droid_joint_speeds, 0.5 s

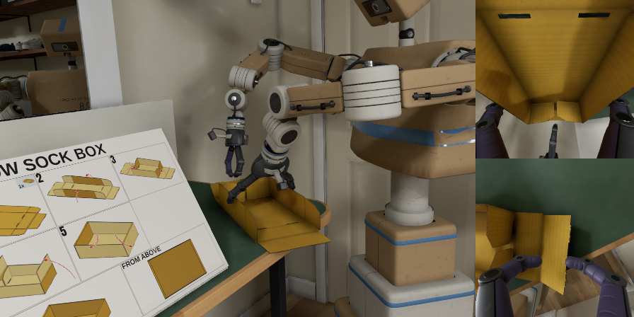R joints 114 32 -125 98 -50 13 -121, 458 -218 45, 14 21 -97, 16 -97 -19, 33, tips 0 -27 130, 0 23 131. L joints 91 23 -95 96 -50 4 -7, 425 14 50, 9 -57 -82, 99 16 0, 126, tips 0 85 139, 0 -81 140. Torso joints 473. Base. Camera 660 1043 379, -17 -96 -21, -98 18 -6

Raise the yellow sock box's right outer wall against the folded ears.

[-0.21, -0.07, 0.12, -0.03, 0.02, -0.14, 0.03, 0.72, 0.000, 0.000, 0.000, 0.000, 0.001, -0.002, 0.00, 0.00, 0.00, 0.00, 0.00, 0.00, 0.00, 0.00, 0.000, 0.000, 0.000, 0.000, 0.000, 0.000, 0.001, 0.000, 0.000, 0.000]
